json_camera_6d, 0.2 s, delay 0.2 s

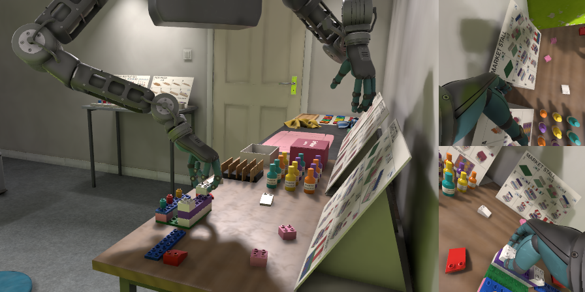R -41 103 950, -1 97 22, 92 10 -39, 25, tips 15 26 124, 23 67 125, 6 67 125, -10 42 56. L 346 -138 993, -17 77 62, -30 -64 71, 96, tips 15 12 123, 21 -106 124, 4 -106 125, -13 -107 122. Base. Camera 390, 2 -97 -22
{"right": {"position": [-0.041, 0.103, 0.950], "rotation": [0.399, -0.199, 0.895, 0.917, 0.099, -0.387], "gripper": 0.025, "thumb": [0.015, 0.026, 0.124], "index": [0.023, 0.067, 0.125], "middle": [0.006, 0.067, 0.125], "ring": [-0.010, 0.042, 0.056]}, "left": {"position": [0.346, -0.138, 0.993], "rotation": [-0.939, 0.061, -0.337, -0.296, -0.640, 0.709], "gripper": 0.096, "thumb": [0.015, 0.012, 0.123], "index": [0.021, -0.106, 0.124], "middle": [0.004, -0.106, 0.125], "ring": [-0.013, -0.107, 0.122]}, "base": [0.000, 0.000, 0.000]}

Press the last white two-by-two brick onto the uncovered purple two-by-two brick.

{"right": {"position": [-0.040, 0.110, 0.953], "rotation": [0.407, -0.199, 0.892, 0.913, 0.101, -0.394], "gripper": 0.011, "thumb": [0.018, 0.060, 0.111], "index": [0.022, 0.048, 0.119], "middle": [0.006, 0.050, 0.118], "ring": [-0.010, 0.042, 0.056]}, "left": {"position": [0.346, -0.138, 0.993], "rotation": [-0.939, 0.061, -0.337, -0.296, -0.640, 0.709], "gripper": 0.096, "thumb": [0.015, 0.012, 0.123], "index": [0.021, -0.106, 0.124], "middle": [0.004, -0.106, 0.125], "ring": [-0.013, -0.107, 0.122]}, "base": [0.000, 0.000, 0.000]}
